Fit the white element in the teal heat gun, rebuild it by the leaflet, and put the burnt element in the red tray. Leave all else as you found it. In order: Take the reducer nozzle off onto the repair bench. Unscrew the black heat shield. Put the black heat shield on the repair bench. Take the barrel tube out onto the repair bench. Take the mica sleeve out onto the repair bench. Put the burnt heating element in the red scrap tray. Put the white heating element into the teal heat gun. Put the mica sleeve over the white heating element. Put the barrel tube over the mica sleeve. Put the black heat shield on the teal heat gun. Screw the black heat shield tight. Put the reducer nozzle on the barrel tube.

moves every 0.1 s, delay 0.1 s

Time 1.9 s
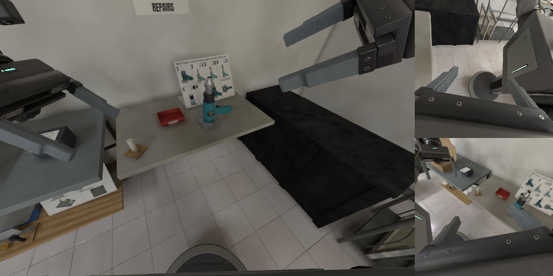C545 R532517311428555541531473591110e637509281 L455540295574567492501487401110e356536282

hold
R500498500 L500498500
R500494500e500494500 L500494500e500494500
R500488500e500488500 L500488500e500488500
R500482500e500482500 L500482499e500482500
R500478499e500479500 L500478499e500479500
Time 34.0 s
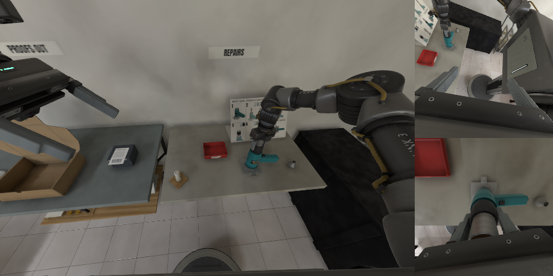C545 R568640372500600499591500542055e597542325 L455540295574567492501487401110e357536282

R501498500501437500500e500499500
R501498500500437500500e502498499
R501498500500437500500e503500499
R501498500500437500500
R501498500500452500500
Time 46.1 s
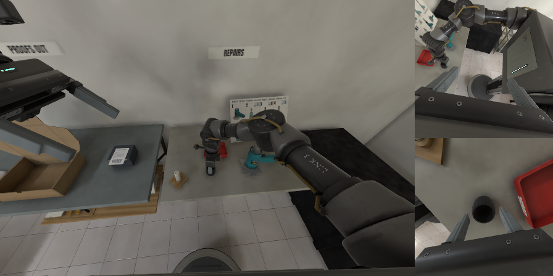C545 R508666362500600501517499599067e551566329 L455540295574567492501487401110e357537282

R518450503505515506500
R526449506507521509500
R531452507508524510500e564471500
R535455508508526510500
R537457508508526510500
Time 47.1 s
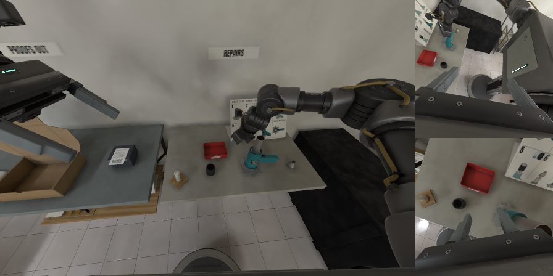C545 R540624369485592536582492556057e602545324 L455541295574567492501487401110e356537282

R552477511508525509500
R552486511507521508500e540499474
R547495510506516506500
R533504507504509503500
R519508504502504501500
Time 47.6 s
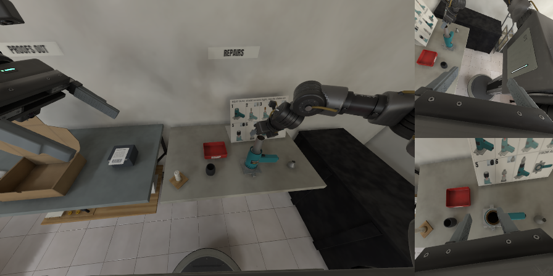C545 R566616375489584553598500521057e626545310 L455540295574567492501487401110e356537282

R508507502
hold
hold
hold
hold
R500507500
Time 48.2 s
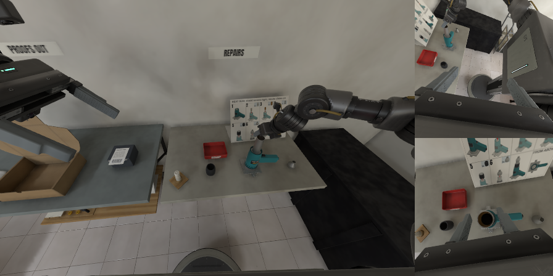C545 R568618375489584553598499520057e627546309 L455540295574567492501487401110e356537282

R500515500
R500526500
R500531500
R501526500
R500517499
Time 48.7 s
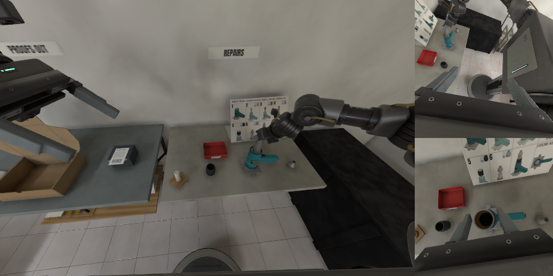C545 R568629375489584553598499520057e627553309 L455540295574567492501487401110e356537282

R500508499
hold
R500500500
R500500500500500500460
R500500500500500501460
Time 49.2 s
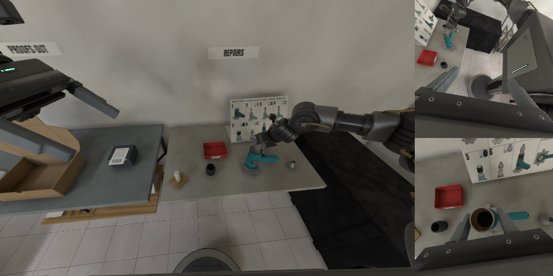C545 R568632375489584553598499521057e627555309 L455540295574567492501487401110e356537282

R500500500500500501460
R500500500500500500460
R500499500500500500490
R500493500500500500490
R500484500500500500490
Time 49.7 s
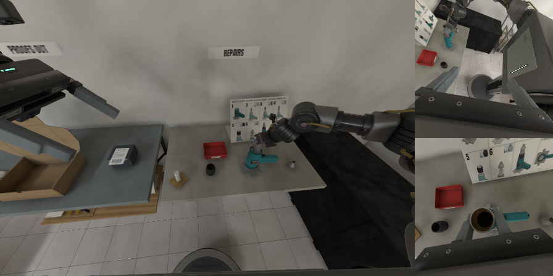C545 R568632375489584553598500521041e627554309 L455540295574567492501487401110e356537282

R500472500
R500462499e500475499
R499457499e499472499
R500459500e499474498
R503466505
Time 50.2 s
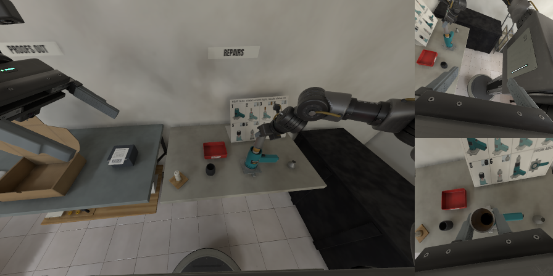C545 R568615375489584553598500521041e627543308 L455540295574567492501487401110e356537282

R508476510
R517490520500502500500
R525505529500503500500
R529521535500504500500
R529533535500505500500
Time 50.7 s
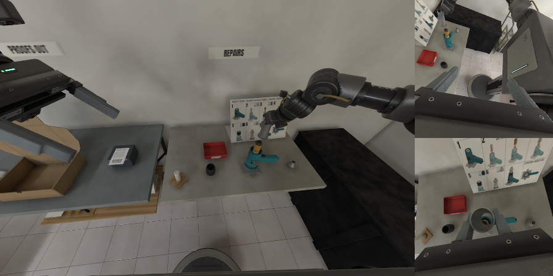C545 R575609384490584553598500518041e627543308 L455540295574567492501487401110e356537282

R527541532501505500500
R524545528501505500500
R521549525501505499500
R519551523501505500500e485528511
R517552521501505500500
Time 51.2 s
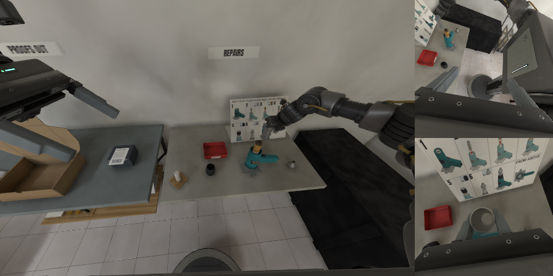C545 R588632399495584553600500509041e622557313 L455540295574567492501487401110e356537282

R516553519501505500500
R513554515501504499500
R511554512500504499500
R507546507
R503536503
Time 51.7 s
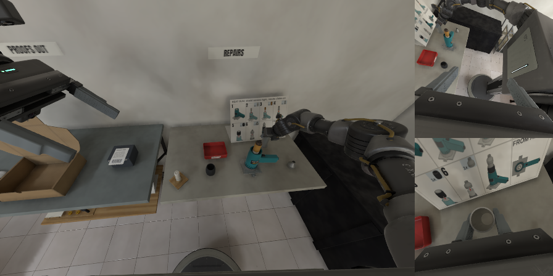C545 R595659408499584554600500502041e611573317 L455540295574567492501487401110e356537282

R500524501
R499514500
R499506499
hold
hold
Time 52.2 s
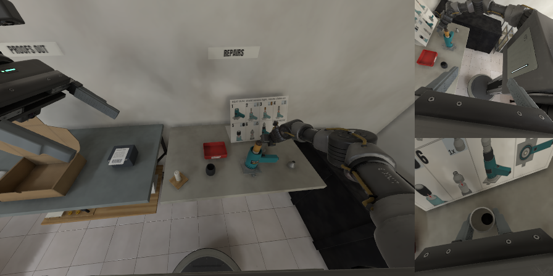C545 R595668408499584554600500501041e608579318 L455540295574567492501487401110e356537282

R500500500500500500512
hold
hold
hold
R500499499
R500493499
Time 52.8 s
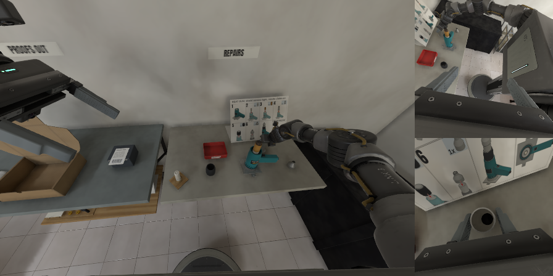C545 R595668408499584554600500502053e608579318 L455540295574567492501487401110e356537282

R500484500
R500471500
R498460499
R493452492500498500500
R486450484499496500500
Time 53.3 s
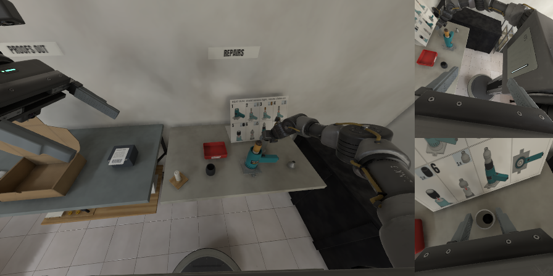C545 R595655408499584554600500502053e615568316 L455540295574567492501487401110e356537282

R479452476499495500500e522467490
R474455471499494501500e519469490
R470460466498493501500e517472490
R468465463498493500500
R467470460498493500500
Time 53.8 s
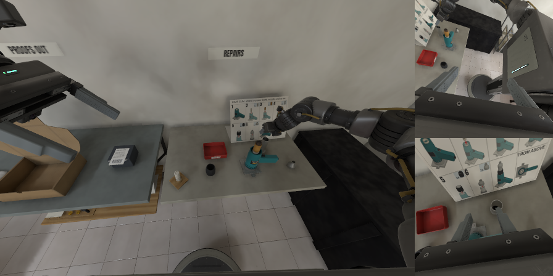C545 R583632394494585553599500512053e625554311 L455541295574567492501487401110e356537282

R466477458498493500500
R470489461498495500500
R476501468499497500500
R486514481
R494524492499499500500
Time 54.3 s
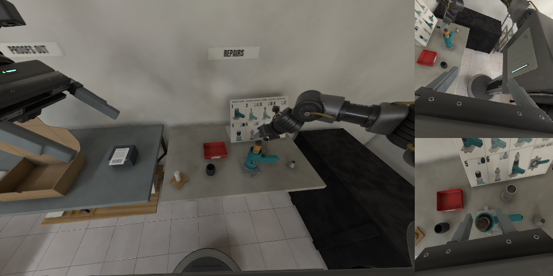C545 R569625376490585551598500520053e627552310 L455541295574567492501487401110e356537282

R498532498e497516502
R500536500e498517502
R500530500e499516501
R500518500
R500509499
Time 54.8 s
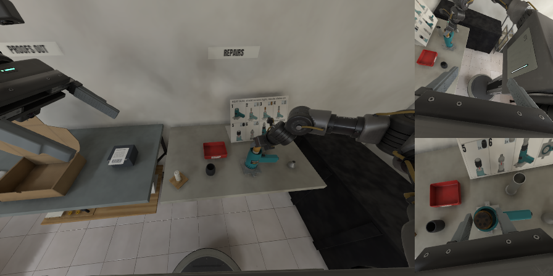C545 R568640375490586550598500520053e625559310 L455540295574567492501487401110e356536282

hold
hold
hold
R500500500500500500460
R500500500500500500460
R500499499500500500460
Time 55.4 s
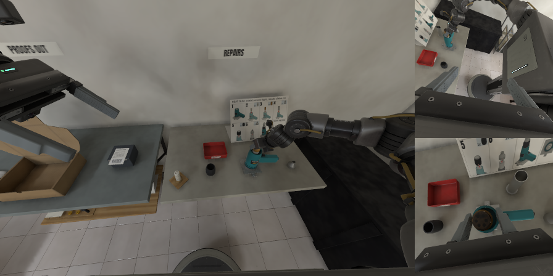C545 R568641375490586550598500520044e625559310 L455540295574567492501487401110e356537282

R500499499500500500463
hold
hold
R500497500
R500491500
R500481500
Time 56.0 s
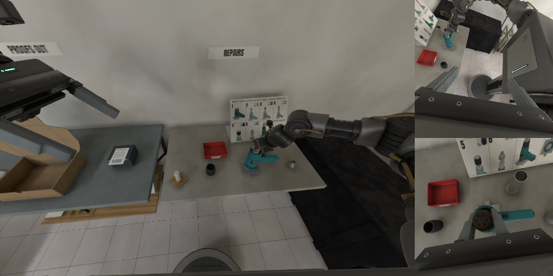C545 R568641375490586550598500520034e626559310 L455540295574567492501487401110e356537282

R500470500
R499463500
R499463500
R497469499
R492478497
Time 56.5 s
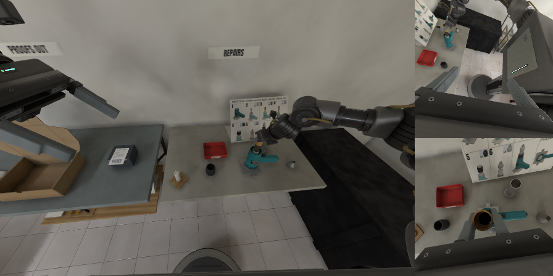C545 R568625375489586551598500520034e626549310 L455540295574567492501487401110e356537282

R481490494500499500500
R468502490500497500500
R460517487500496500500e477505516
R459529487500495500500
R463538490500494500500
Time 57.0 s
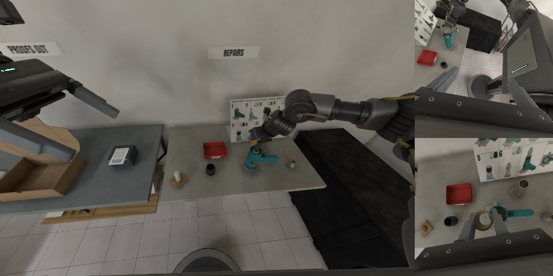C545 R554625371487586550597500524034e617550316 L455540295574567492501487401110e356536282

R468544491500494500500
R473548493500494500500
R476550494500494501500
R479551495500493501500
R481552495501493500500e487535500
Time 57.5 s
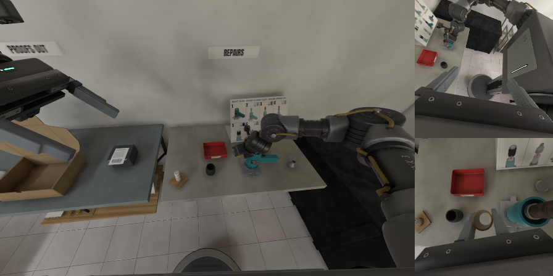C545 R539649367482586548594500534034e608568320 L455540295574567492501487401110e356536282

R485553497501494500500
R488553498501495500500
R493546499
R497537499500498501500
R500526500
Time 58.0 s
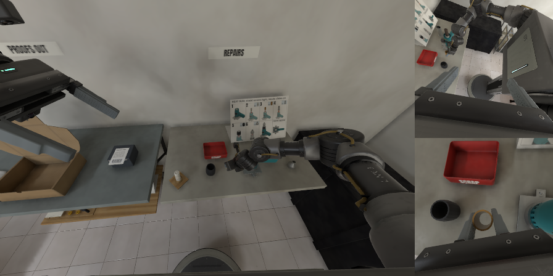C545 R532672365479586547591500542034e602582319 L455540295574567492501487401110e356537282

R501517499
R501509499
R500503500
hold
hold
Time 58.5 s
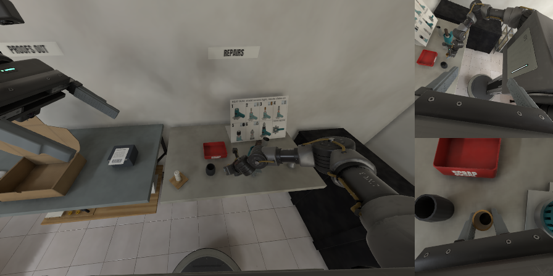C545 R532680365478586546590500543034e601587318 L455540295574567492501487401110e356537282

R500500500500500500512
hold
hold
hold
R500497500
R500490500
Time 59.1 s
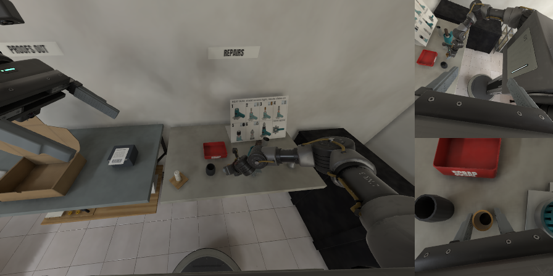C545 R532680365478586546590500543046e601587318 L455540295574567492501487401110e356537282

R501479501
R500467500
R502457500500501500500e506470507
R503449502500503500500
R507445503500505500500
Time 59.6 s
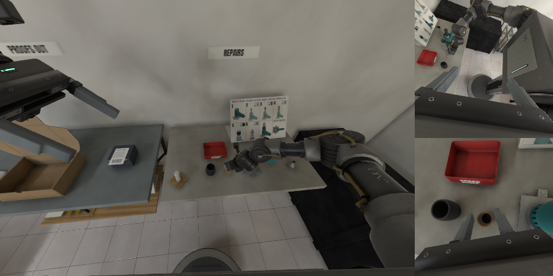C545 R533665365478586547591500542046e604575320 L455540295574567492501487401110e356537282

R511445504501506500500
R516446506501506500500
R520447507500506500500
R526450508500507500500
R531454510500507500500
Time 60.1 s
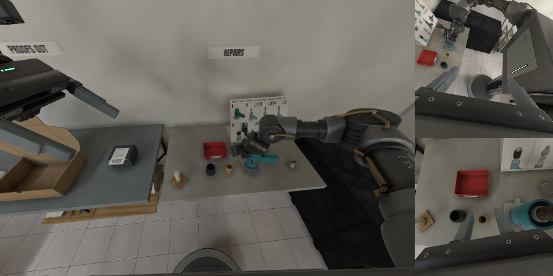C545 R540638368482585550594500533046e611558320 L455540295574567492501487401110e356537282

R538461511501507500500e524472486
R545469513501507500500e527477483
R547482513500506500500
R544497511500504500500
R533510508
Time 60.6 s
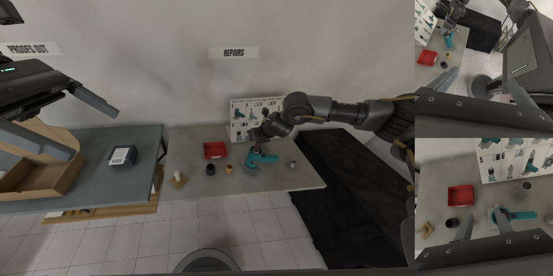C545 R559623373488584553597500523046e622549313 L455540295574567492501487401110e357536282

R518521505500501500500
R506528502
R501532501
R500529500
R500522499
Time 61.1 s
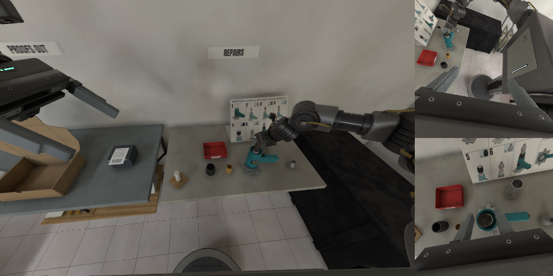C545 R568635376489584553598500521046e627558309 L455540295574567492501487401110e357536282

R500512499
hold
hold
hold
R500500500
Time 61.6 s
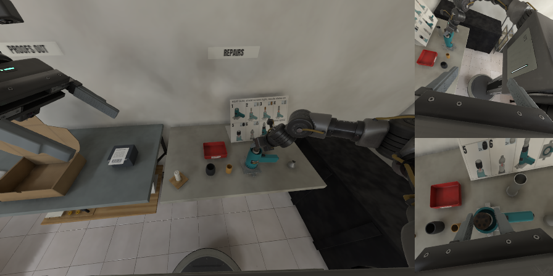C545 R568639376489584553598500521046e627560309 L455540295574567492501487401110e356536282

R500500500500500500460
R500500500500500500460
R500500500500500500460
R500500500500500500472
R500499500
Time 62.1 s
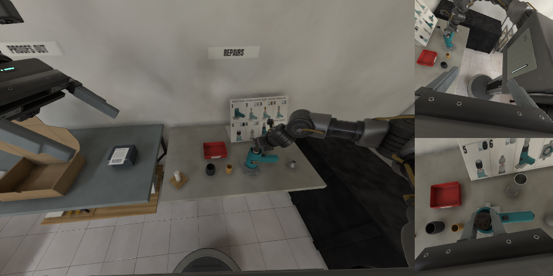C545 R568639376489584553598500521027e626560309 L455540295574567492501487401110e356536282

R500493500
R499485500
R497479501
R491478503e493483507
R477485509500499500500
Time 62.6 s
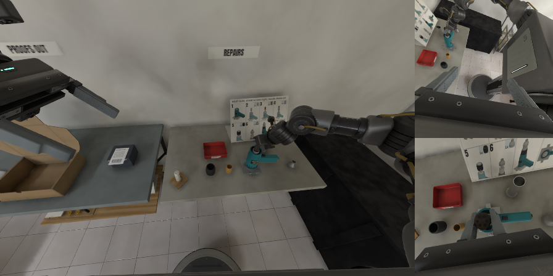C545 R567633376488584553598500521027e626555310 L455540295574567492501487401110e356536282

R463496516500497499500
R453507522500496499500
R448513525500496500500
R448517525500495500500
R449520526501495500500
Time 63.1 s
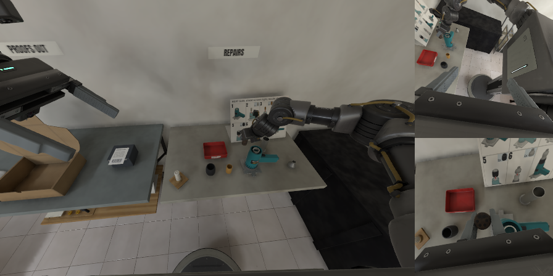C545 R549633384487584552597500525027e611556320 L455540295574567492501487401110e357536282

R452523526501495500500
R453526526501495501500
R454529526501495501500
R458533525501495500500
R465537522501496500500
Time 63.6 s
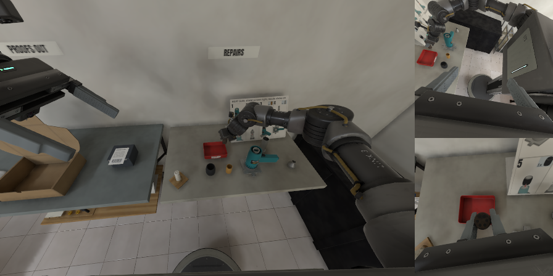C545 R522647399481584550594500535027e579568329 L455540295574567492501487401110e357536282

R473539517501497500500
R485533510
R495523504
R501512501
hold
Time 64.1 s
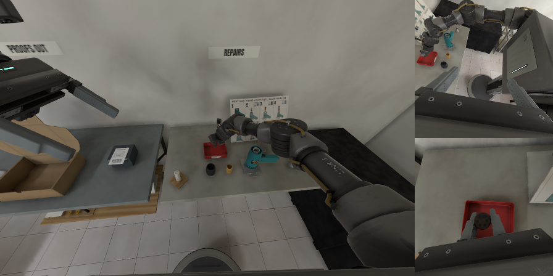C545 R512663405479584550593500538027e565579328 L455540295574567492501487401110e357536282

hold
hold
hold
R501506500
R501513500
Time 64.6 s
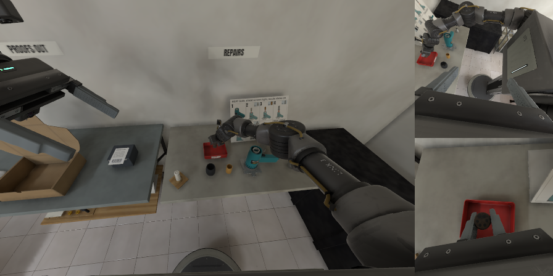C545 R513664405479584550593500538027e564579327 L455540295574567492501487401110e357536282

R500520499
R500522500
R499519499
R500513500500500500512
hold
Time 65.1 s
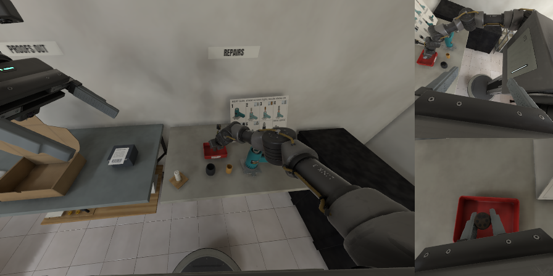C545 R513673405479584550593500538027e559586325 L455540295574567492501487401110e357536282

hold
hold
hold
hold
R500493500
R500485500
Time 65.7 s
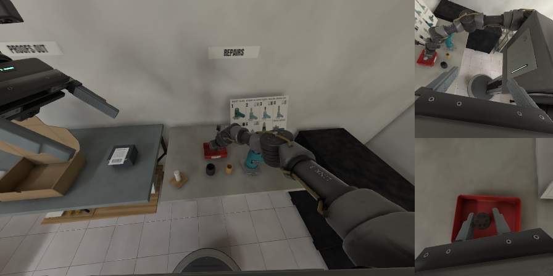C545 R513674405479584550593500538039e559586325 L455540295574567492501487401110e357536282

R501472500
R499463498
R493460493500498500500e517470508
R484465484500496500507e511473507
R473472474500494500500
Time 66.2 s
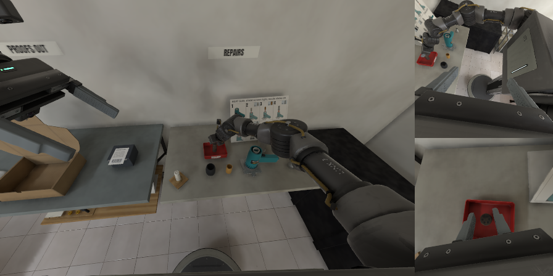C545 R511659403478584550592500539039e567574329 L455540295574567492501487401110e356536282

R464479465499492500500
R459486460499490499500
R457490459499489499500
R457494459499489500500
R456497458500489500500
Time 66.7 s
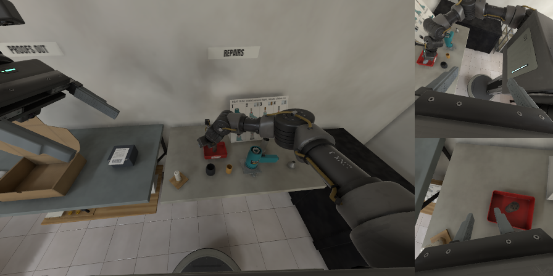C545 R494650387473584546586500552046e566569330 L455540295574567492501487401110e356537282

R456499458500489500500
R456501458499489500500
R457503459499489500500
R457506459500489500500
R460511462500491500500
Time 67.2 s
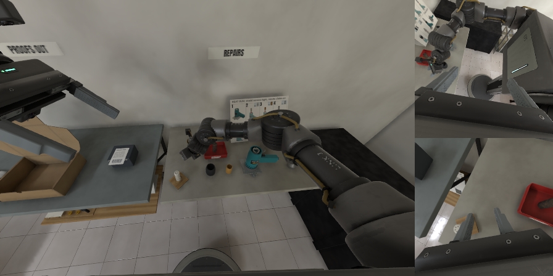C545 R470650364464585539573500569046e552571328 L455540295574567492501487401110e356537282

R465515468500493500500
R477519479
R489520490
R497515497
R500509499
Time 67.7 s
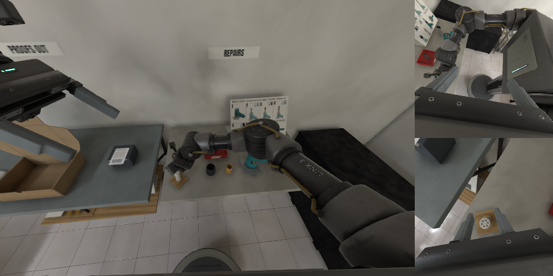C545 R457659352461585536567499574046e543577325 L455540295574567492501487401110e357537282

hold
hold
R500500500
hold
hold
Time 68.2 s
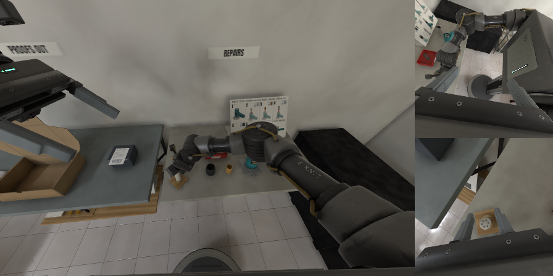C545 R457660352461585536567500574046e543578325 L455540295574567492501487401110e357537282

R502503497
R503508495
R503518495
R502525497
R501528499
